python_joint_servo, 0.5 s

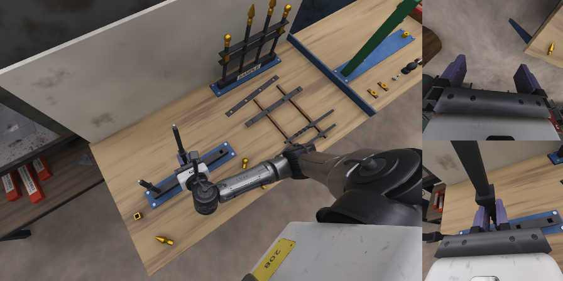R joints 10 25 -64 118 -45 -88 -97, 401 -108 196, 88 -24 -40, -29 -95 -6, 15. L joints -23 59 18 126 62 -100 23, 304 461 273, 0 0 -100, 0 -100 0, 94. Torso joints 507. Base. Head -45 69. Camera 200 -40 851, 26 -26 -93, -71 -71 0
right.servo_j([0.181, 0.428, -1.112, 2.055, -0.791, -1.532, -1.697])
right.gripper.move(0.015)
left.servo_j([-0.405, 1.035, 0.308, 2.203, 1.086, -1.740, 0.400])
left.gripper.move(0.094)
torso.move(0.507)
base.move(0.000, 0.000, 0.000)
head.move(-0.783, 1.196)

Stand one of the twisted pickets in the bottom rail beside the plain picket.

right.servo_j([0.198, 0.347, -1.220, 1.900, -0.975, -1.477, -1.669])
right.gripper.move(0.000)
left.servo_j([-0.404, 1.035, 0.307, 2.203, 1.087, -1.740, 0.400])
head.move(-0.780, 1.196)
